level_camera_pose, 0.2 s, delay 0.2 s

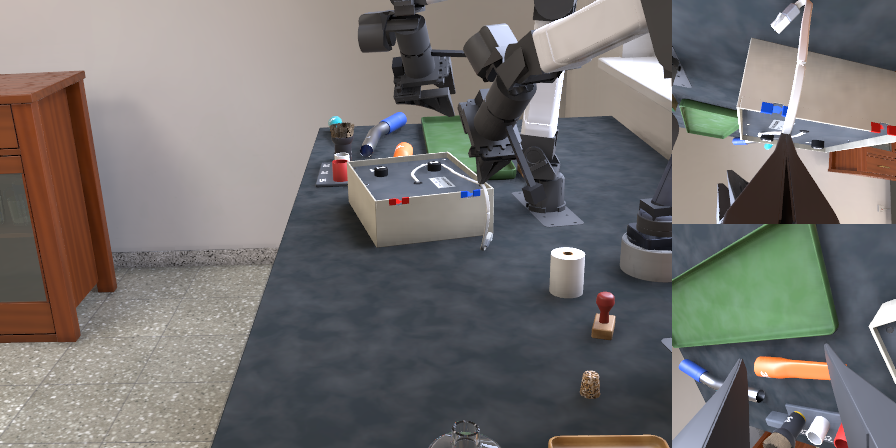R 206 304 1508, 22 84 49, -15 53 -83, 60. L 206 362 1170, -18 70 69, -97 -2 -23, 0. Camera 478, -2 34 94, 100 5 0
R552576627522584549485553417060 L552591542482570569403498477000

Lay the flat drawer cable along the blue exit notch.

L552592541483570569403498478000
